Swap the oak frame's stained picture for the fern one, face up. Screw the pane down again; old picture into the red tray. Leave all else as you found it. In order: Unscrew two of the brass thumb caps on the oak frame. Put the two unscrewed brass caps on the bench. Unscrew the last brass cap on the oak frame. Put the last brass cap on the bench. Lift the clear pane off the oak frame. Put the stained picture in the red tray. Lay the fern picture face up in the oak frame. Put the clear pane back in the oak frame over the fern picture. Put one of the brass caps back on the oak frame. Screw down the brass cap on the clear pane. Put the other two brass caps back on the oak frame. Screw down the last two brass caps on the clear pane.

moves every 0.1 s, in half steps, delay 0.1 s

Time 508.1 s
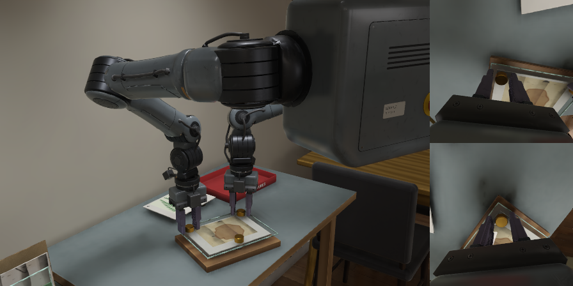C519 R518663555499600500595501469036e586568563 L480664532500600500591500542036e446548486

R502502500500608498500e498498500 L500500500500608500500e502496500
R500500500500610500500e500502498 L500498502500610500500e498500498
R500500500500610500500e500500500 L498500500500610500500e498502496
R500500500498610500500e500500500 L500500500500610500500e500500500
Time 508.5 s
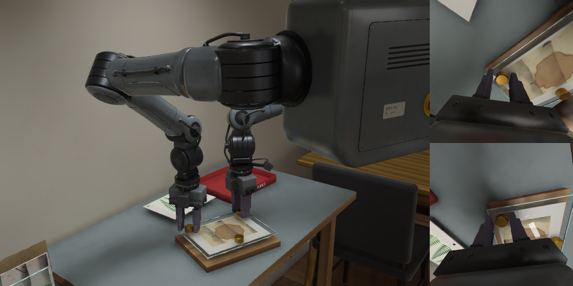C519 R518663555500600500541500409036e586568563 L480664532500600500592500461036e446547487

R500500500500610500500e500500500 L500500498500608500500e500500500
R500500500500610500500e500500500 L500500500500608500500e500502498
R500500498500608500500e500504498 L500500500500610500500e500500502
R500500500500608500500 L500500500500610500500
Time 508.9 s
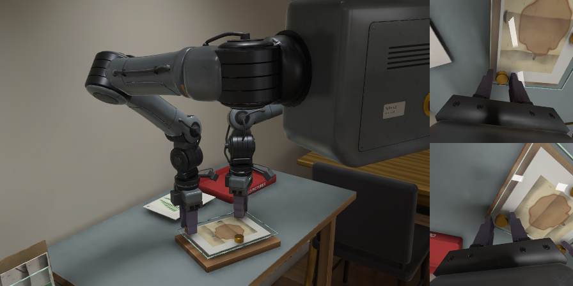C519 R518663555500600500460500408036e586568563 L480664532500600500533500406036e446547486

R500500500500602500500 L500500500500602500500
R500500500498564500500 L500500500500562500500
L500500500498522500500
hold
